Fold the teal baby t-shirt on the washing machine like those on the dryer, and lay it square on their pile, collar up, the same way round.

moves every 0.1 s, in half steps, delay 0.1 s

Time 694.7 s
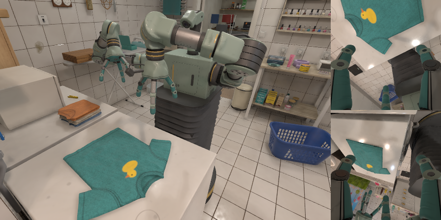C531 R448572454516586452588509546142t500418647i571541647m429541647e405563528 L495571394501600500417500556142t500582647i571459647m429459647e562527378

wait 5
R504496502
R506494502
hold
hold
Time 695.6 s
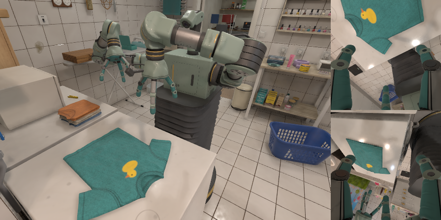C531 R448572455517586452588509546142t500418647i571541647m429541647e405563528 L495571394501600500417500556142t500582647i571459647m429459647e562527378

hold
R502500492502498502500t500502500i498499500m502499500 L502502496500496500500t500497500i498501500m502501500
R502504482t500511500i491495500m509495500 L502506492500492500500t500489500i490506500m510506500
R502508472504496502500t500512500i490494500m510494500 L504510486500488500500t500488500i490506500m510506500
R502512464506496504500t500511500i491495500m509495500 L504514480500484500500t500490500i490506500m510506500
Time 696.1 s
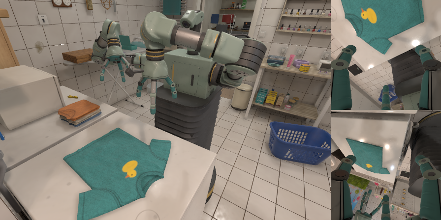C531 R448573453516587453588509547130t500427647i563536647m437536647e404563525 L495571393501600500415500553129t500573647i563464647m437464647e562528378

R502514458506494504500t500507499i491495499m509495499 L504516476500480500500t500493500i491505500m509505500
R502516454506494504500t500506500i491495500m509495500 L504518474500478500500t500494500i490505500m510506500
R502520450508494506500t500505500i491495500m509495500 L504522472500474500500t500495500i490505500m510505500
R502522446508494506500t500506500i490494500m510494500 L504524470500472500500t500494500i491506500m510505500
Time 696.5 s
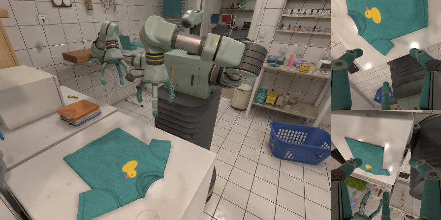C531 R448576446516589456586509550108t500436647i553531647m447531647e404562518 L496574389501600500410501543107t500564647i552470647m448470647e563530377

R500524442510492506500t500507500i490494500m510494500 L504526470500470502500t500493500i490506500m510506500
R500526440510492506500t500508500i490494500m510494500 L506528468500468502500t500492500i490506500m510506500
R500528440510492506500t500508500i490494500m510494500 L506530468500466500500t500492500i490506500m510506500
R500530440510492508500t500508500i490494500m510494500 L506532466500464500500t500492500i490506500m510506500
